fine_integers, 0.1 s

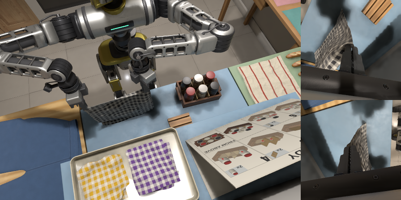R 350 -229 1108, 25 0 -97, -97 0 -25, 2. L 350 33 1109, 25 0 -97, 88 42 23, 2. Base. Camera 713 -22 1849, -38 7 -92, 28 96 -4
35045,-22858,110797,-20910,20852,-2651,191,34956,3263,110911,15710,24615,2007,181,0,0,0

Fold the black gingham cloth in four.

36368,-22854,109508,-20875,20825,-2713,8,36370,3298,109620,15630,24546,2009,226,2,0,0
